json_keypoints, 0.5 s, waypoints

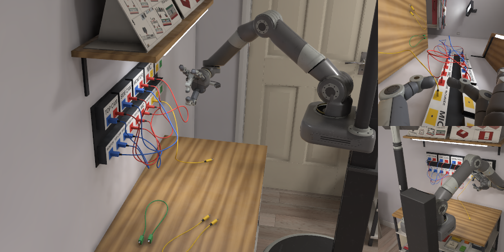R 677 88 1117, 8 98 -20, -4 21 98, 24, tips 0 -25 158, 30 124 157, 0 23 161, -30 129 152. Base. Camera -8 1846 1852, 32 -85 -42, -93 -36 1
{"arm": {"points": [667.5, -29.4, 1141.1, 677.7, 83.2, 1095.0, 676.1, 92.3, 1138.5], "thumb": [0.0, -25.0, 157.9], "index": [30.3, 124.5, 157.0], "middle": [0.0, 22.8, 160.5], "ring": [-30.3, 129.4, 152.3]}, "base": [0.0, 0.0, 0.000]}

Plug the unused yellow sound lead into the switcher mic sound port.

{"arm": {"points": [568.4, 8.1, 1136.7, 586.3, 112.9, 1076.8, 565.9, 127.9, 1113.5], "thumb": [0.0, -25.0, 157.6], "index": [30.3, 124.5, 156.9], "middle": [0.0, 23.3, 160.1], "ring": [-30.3, 125.0, 156.7]}, "base": [-0.1, 0.0, 0.000]}
